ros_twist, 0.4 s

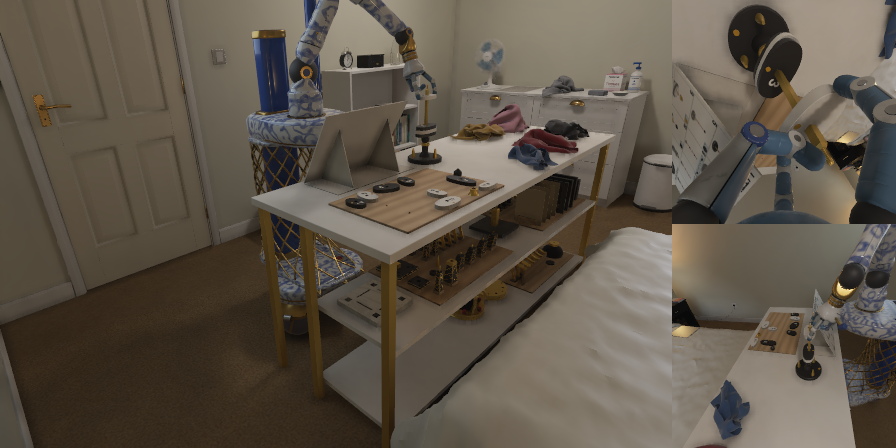R 352 369 1021, 37 0 -93, 93 1 37, 82, tips 0 28 103, 52 29 146, -52 30 146. Base. Camera 1458 -1053 1249, -70 59 -40, 66 75 -5

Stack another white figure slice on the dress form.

twist: {linear: {x: 0.001, y: 0.001, z: -0.189}, angular: {x: 0.00, y: 0.00, z: 0.00}}
gripper: {position: 0.067}
thumb: {thumb_x: 0.000, thumb_y: 0.000, thumb_z: 0.000}
index: {index_x: 0.000, index_y: 0.000, index_z: 0.000}
middle: {middle_x: 0.000, middle_y: 0.000, middle_z: 0.000}
cmd_vel: {linear: {x: 0.000, y: 0.000}, angular: {z: 0.000}}
